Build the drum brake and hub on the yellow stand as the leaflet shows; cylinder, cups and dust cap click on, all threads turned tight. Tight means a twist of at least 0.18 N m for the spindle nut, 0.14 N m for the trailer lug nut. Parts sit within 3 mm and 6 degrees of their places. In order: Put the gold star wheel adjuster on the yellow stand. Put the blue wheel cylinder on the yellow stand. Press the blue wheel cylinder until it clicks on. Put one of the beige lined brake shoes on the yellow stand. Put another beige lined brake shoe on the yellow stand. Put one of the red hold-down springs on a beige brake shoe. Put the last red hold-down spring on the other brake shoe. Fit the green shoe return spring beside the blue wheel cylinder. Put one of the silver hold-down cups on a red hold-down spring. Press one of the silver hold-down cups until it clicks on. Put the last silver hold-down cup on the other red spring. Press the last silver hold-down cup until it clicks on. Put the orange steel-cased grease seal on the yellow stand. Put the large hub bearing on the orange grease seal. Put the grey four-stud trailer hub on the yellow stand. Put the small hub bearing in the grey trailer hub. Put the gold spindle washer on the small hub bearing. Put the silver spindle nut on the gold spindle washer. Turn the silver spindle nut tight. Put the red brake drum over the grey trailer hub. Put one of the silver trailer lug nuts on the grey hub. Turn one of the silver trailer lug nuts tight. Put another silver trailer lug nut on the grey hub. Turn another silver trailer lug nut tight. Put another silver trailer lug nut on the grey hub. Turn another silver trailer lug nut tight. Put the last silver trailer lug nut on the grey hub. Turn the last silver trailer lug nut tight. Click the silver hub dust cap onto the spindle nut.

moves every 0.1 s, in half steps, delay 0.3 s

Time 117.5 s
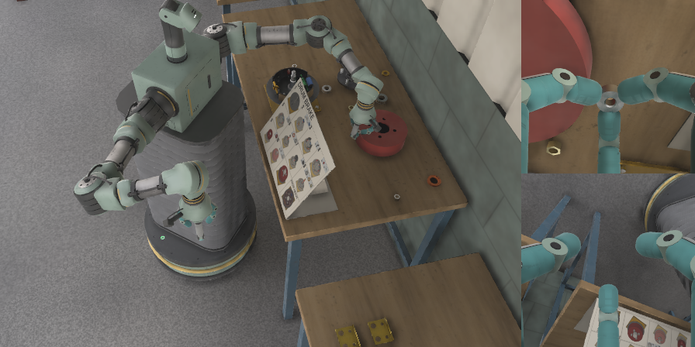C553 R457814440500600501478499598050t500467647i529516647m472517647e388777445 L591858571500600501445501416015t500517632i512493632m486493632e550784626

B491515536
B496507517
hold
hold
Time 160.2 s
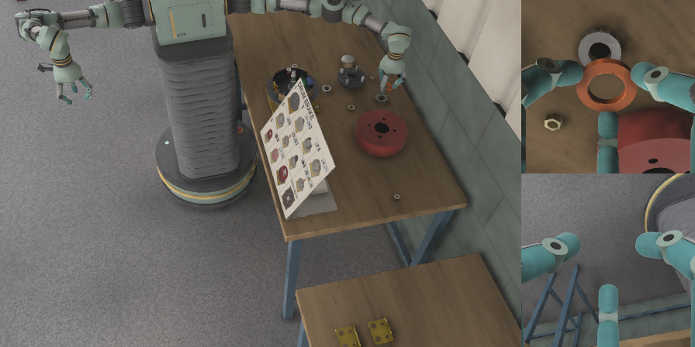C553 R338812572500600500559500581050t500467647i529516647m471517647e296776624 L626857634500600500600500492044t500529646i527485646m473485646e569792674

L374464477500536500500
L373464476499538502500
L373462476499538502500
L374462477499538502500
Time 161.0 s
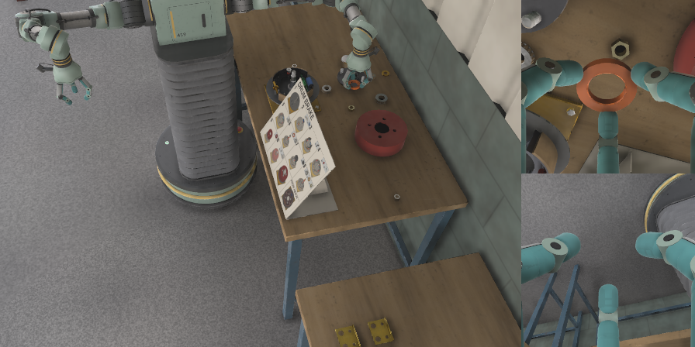C553 R337812572500600500559500581050t500467647i529516647m471517647e296776624 L589847626501600500590499456044t500529646i527485646m473485646e571789695

L375464498501536503500e497476476
L377464515502536501500
L380464532500536500500
L384470550499536502500
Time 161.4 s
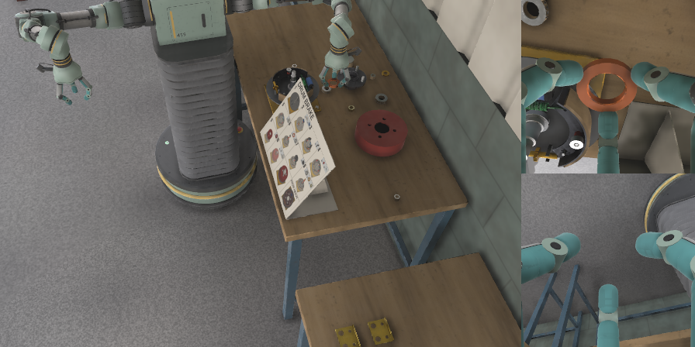C553 R337812572500600500559500581050t500467647i529516647m471517647e296776624 L567841622501600499578499437044t500529646i527485646m473485646e570787693

L390478564499536502500
L406490568501534503500
L424502564502528501500
L449508546502520501500
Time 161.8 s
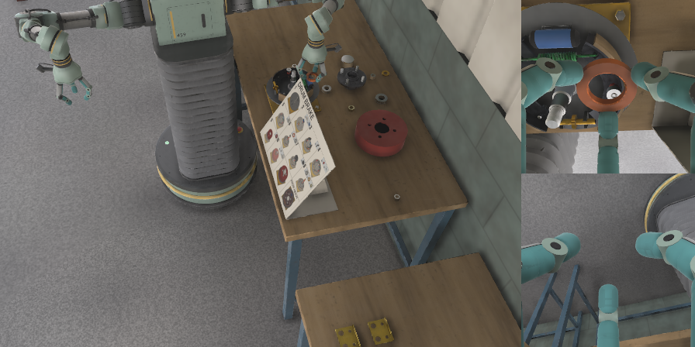C553 R337812572500600500559500581050t500467647i529516647m471517647e296776624 L546835626501600500562499422044t500529646i527485646m473485646e570784692

L473508526
hold
hold
hold
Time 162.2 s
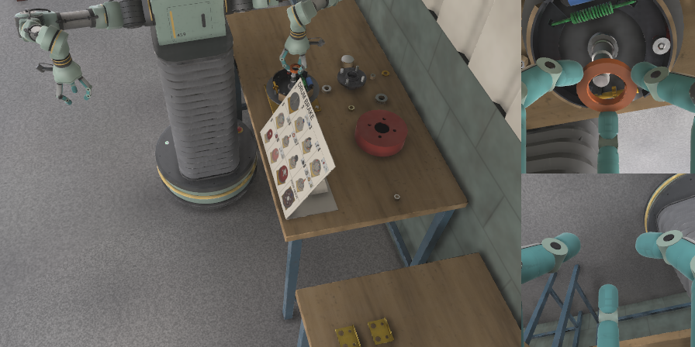C553 R337812572500600500559500581050t500467647i529516647m471517647e296776624 L532835637501600500548499412044t500529646i527485646m473485646e570785695

hold
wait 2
L502498501
hold
hold
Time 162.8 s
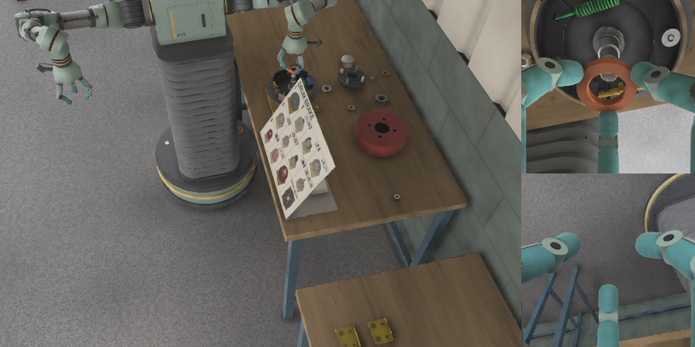C553 R337812572500600500559500581050t500467647i529516647m471517647e296776624 L531836638500600500546500411044t500529646i527485646m473485646e570786695

hold
L501506503
L502514501
L502528501
L500538500499500502500
L499544502
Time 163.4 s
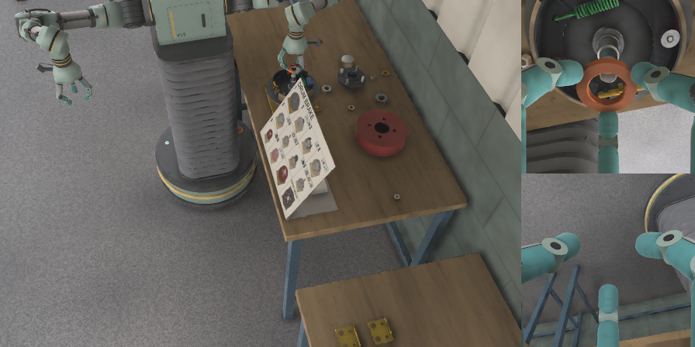C553 R337812572500600500559500581050t500467647i529516647m471517647e296776624 L531836638500600500546500411044t500529646i527485646m473485646e570786696

L499546502
L499546502
L499546502
L501546503
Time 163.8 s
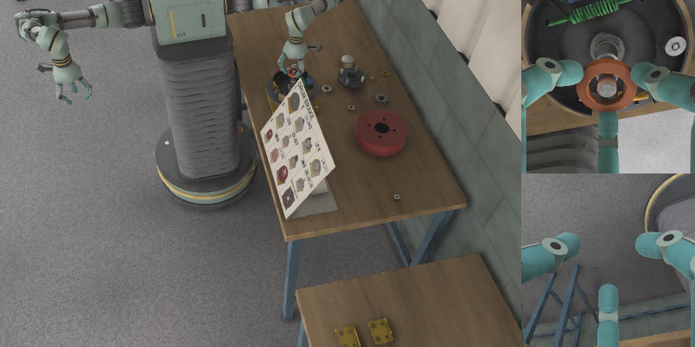C553 R337812572500600500559500581050t500467647i529516647m471517647e296776624 L531843638500600500546500411044t500529646i527485646m473485646e570789696

L501546503
L501542503
L499536502
L499524502
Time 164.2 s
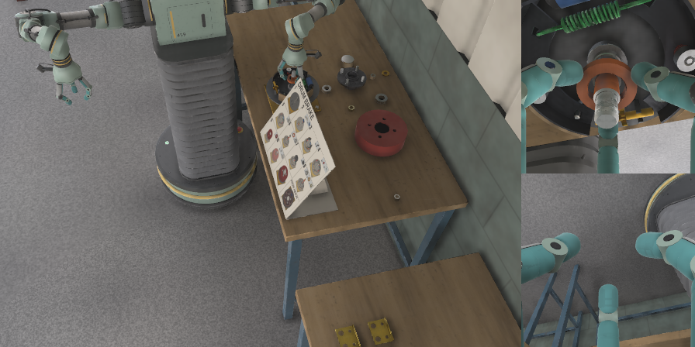C553 R337812572500600500559500581050t500467647i529516647m471517647e296776624 L531852638500600500546500411044t500529646i527485646m473485646e571791696

hold
hold
hold
Lt500498500i498501500m502502499
